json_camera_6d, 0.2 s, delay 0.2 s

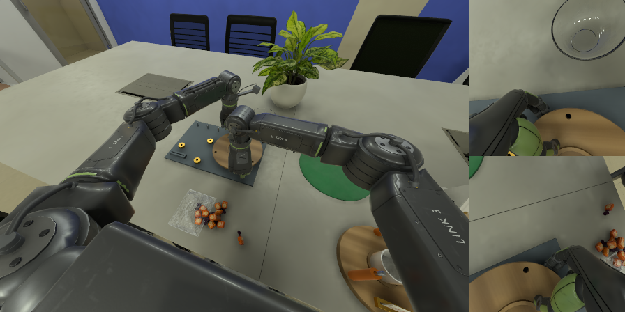R 26 27 594, -11 8 99, 14 99 -7, 33, tips 15 23 125, 24 71 125, 7 70 126, -10 40 66, -22 39 59. L 2 -93 692, 10 96 25, 14 24 -96, 34, tips 15 -22 125, 24 -71 126, 6 -71 125, -10 -40 66, -22 -39 60. Base. Head 20 50. Camera 509, 0 -64 -77
{"right": {"position": [0.026, 0.027, 0.594], "rotation": [0.984, -0.133, 0.118, 0.141, 0.988, -0.067], "gripper": 0.033, "thumb": [0.015, 0.023, 0.125], "index": [0.024, 0.071, 0.125], "middle": [0.007, 0.070, 0.126], "ring": [-0.010, 0.040, 0.066], "little": [-0.022, 0.039, 0.059]}, "left": {"position": [0.002, -0.093, 0.692], "rotation": [0.986, -0.132, 0.106, 0.136, 0.241, -0.961], "gripper": 0.034, "thumb": [0.015, -0.022, 0.125], "index": [0.024, -0.071, 0.126], "middle": [0.006, -0.071, 0.125], "ring": [-0.010, -0.040, 0.066], "little": [-0.022, -0.039, 0.060]}, "base": [0.000, 0.000, 0.000], "head": [0.351, 0.879]}

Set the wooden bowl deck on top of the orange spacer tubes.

{"right": {"position": [0.027, 0.028, 0.599], "rotation": [0.984, -0.133, 0.116, 0.140, 0.989, -0.057], "gripper": 0.023, "thumb": [0.015, 0.030, 0.123], "index": [0.023, 0.069, 0.125], "middle": [0.007, 0.066, 0.124], "ring": [-0.010, 0.040, 0.065], "little": [-0.021, 0.039, 0.059]}, "left": {"position": [0.002, -0.088, 0.693], "rotation": [0.986, -0.128, 0.108, 0.135, 0.227, -0.965], "gripper": 0.025, "thumb": [0.015, -0.027, 0.124], "index": [0.024, -0.068, 0.125], "middle": [0.006, -0.066, 0.125], "ring": [-0.010, -0.040, 0.066], "little": [-0.021, -0.039, 0.059]}, "base": [0.000, 0.000, 0.000], "head": [0.351, 0.879]}
